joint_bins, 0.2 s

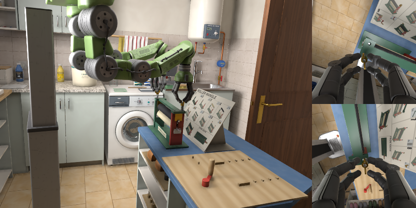R joints -14 5 68 42 113 155 142, 545 -84 259, -1 -2 -100, 97 -26 0, 15, tips 19 -15 147, 18 16 147, -18 15 146, -18 -15 147. L joints 2 -3 87 25 126 140 -133, 545 217 260, -1 1 -100, 23 -97 -1, 14, tips 18 15 147, 18 -15 146, -18 -15 146, -18 16 146. Torso joints 832. Base. Camera -118 -1154 524, 42 88 -23, 91 -42 6

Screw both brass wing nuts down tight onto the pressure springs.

128 129 137 122 119 138 78 31 128 128 128 128 128 128 128 128 128 128 128 128 128 132 128 130 117 143 159 28 128 128 128 128 128 128 128 128 128 128 128 128 125 128 128 128
